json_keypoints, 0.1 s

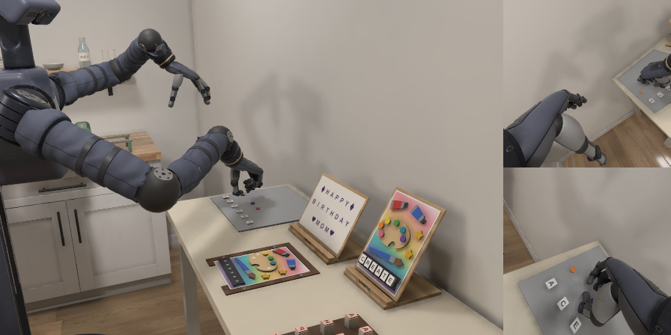R 606 -63 24, 0 0 -100, 88 48 0, 6, tips 18 32 107, 18 63 108, 6 43 74, -10 40 66, -22 39 60. L 498 168 280, 0 0 -100, -100 0 0, 96, tips 15 12 123, 21 -106 124, 4 -106 125, -13 -107 122, -28 -104 102. Camera 254 -1282 495, 28 91 -29, 95 -30 -4
{"right": {"points": [606.0, -63.3, 144.3, 594.3, -69.5, 24.3, 617.3, -56.8, 24.3], "thumb": [17.5, 31.9, 106.5], "index": [18.0, 62.8, 107.8], "middle": [6.1, 43.4, 74.3], "ring": [-9.9, 40.2, 66.2], "little": [-21.7, 38.8, 59.7]}, "left": {"points": [498.1, 167.7, 400.1, 440.1, 167.8, 280.1, 556.1, 167.8, 280.0], "thumb": [15.1, 12.0, 123.1], "index": [21.1, -105.7, 124.2], "middle": [4.0, -106.2, 125.3], "ring": [-12.5, -106.9, 121.6], "little": [-28.1, -104.4, 102.2]}}

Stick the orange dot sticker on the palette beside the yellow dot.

{"right": {"points": [612.3, -24.3, 139.1, 600.8, -31.1, 19.1, 623.3, -17.3, 19.1], "thumb": [17.6, 31.1, 105.9], "index": [18.0, 62.9, 107.8], "middle": [6.1, 43.4, 74.4], "ring": [-10.0, 39.8, 66.4], "little": [-21.2, 39.0, 59.0]}, "left": {"points": [498.2, 167.8, 400.0, 440.1, 167.9, 280.0, 556.1, 167.9, 279.9]}}
